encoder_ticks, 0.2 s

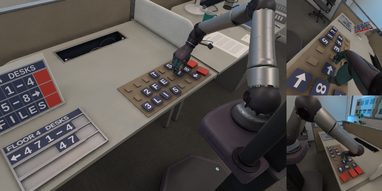R joints 33 57 22 79 15 65 -126, 537 -62 50, 0 0 -100, -18 98 0, 48, tips 15 15 124, 24 78 125, 6 78 125, -10 40 66, -21 39 59. Torso joints 630. Base. Camera -141 657 794, 56 -41 -72, -49 -86 10
2418,2694,2303,2947,2219,2791,616,48,15,15,124,24,78,125,6,78,125,-10,40,66,-21,39,59,630,0,0,2048

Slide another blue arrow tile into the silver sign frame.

2415,2716,2301,2943,2218,2773,613,48,15,15,124,24,78,125,6,78,125,-10,40,65,-21,39,59,630,0,0,2048
